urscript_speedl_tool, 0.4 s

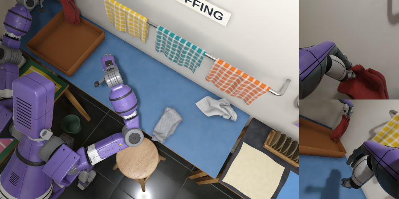R -208 1120 605, -8 96 27, -29 -28 92, 40, tips 15 19 124, 21 74 125, 4 75 125, -12 75 122. L -476 1059 1033, 34 83 44, -51 55 -66, 1, tips 17 -36 126, 21 -53 126, 9 -52 126, -13 -47 122. Base. Camera 2126, 1 93 35, 100 -1 0

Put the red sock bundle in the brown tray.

speedl(in_tool([0.000, 0.000, 0.000, 0.00, 0.00, 0.00]), a=5) # right
rq_move(148) # right
set_thumb([0.000, 0.000, 0.000]) # right
set_index([0.000, 0.000, 0.000]) # right
set_middle([0.000, 0.000, 0.000]) # right
set_ring([0.000, 0.000, 0.000]) # right
speedl(in_tool([-0.002, 0.021, 0.030, -0.04, 0.01, 0.00]), a=5) # left
rq_move(255) # left
set_thumb([0.000, 0.000, 0.000]) # left
set_index([0.000, 0.000, 0.000]) # left
set_middle([0.000, 0.000, 0.000]) # left
set_ring([0.000, 0.000, 0.000]) # left
set_base([0.000, 0.000, 0.000])
